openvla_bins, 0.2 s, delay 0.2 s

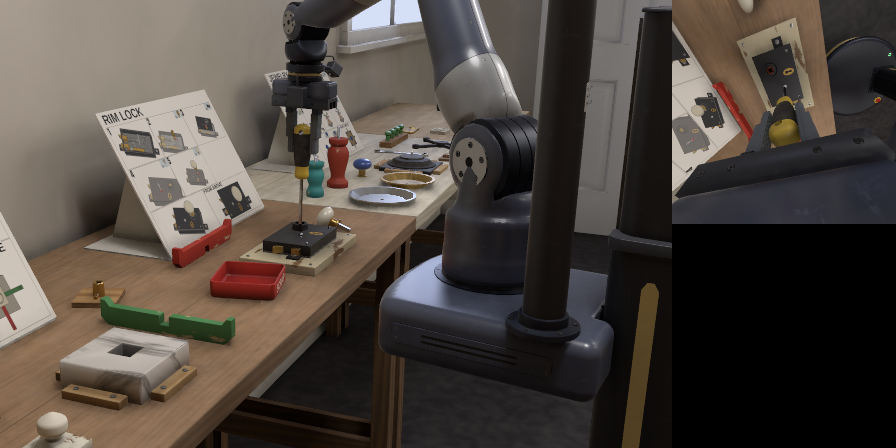R -61 -143 1578, -4 96 27, 93 13 -34, 33. Base. Camera 1266, 2 -96 -27

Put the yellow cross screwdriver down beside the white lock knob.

136 123 137 107 185 161 0 128 128 128
